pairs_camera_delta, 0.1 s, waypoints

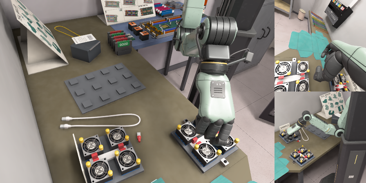R 196 108 527, -5 72 69, -4 69 -72, 24, tips 22 26 129, 22 86 131, 8 52 90, -13 48 80. Base. Camera 594, 5 -72 -69

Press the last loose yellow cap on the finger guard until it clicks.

done
